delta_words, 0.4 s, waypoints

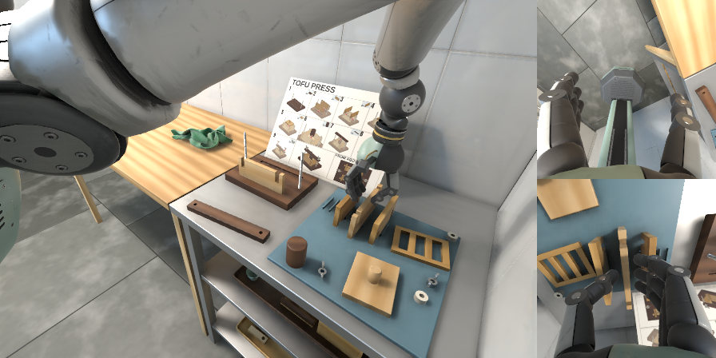R 235 373 498, -5 100 4, -77 -6 63, 21, tips 0 -21 145, 23 19 147, 0 18 147, -23 19 147. L -498 295 584, 0 100 0, 97 0 22, 126, tips 0 76 145, 23 -74 147, 0 -74 147, -23 -74 147. Base. Camera 483, 0 55 83, 100 0 0

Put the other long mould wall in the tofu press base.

R right 1 down 28 away 2 tipaway 0 open 1t500500500i500500500m500500500r500500500 L right 0 tipaway 0 B500500500
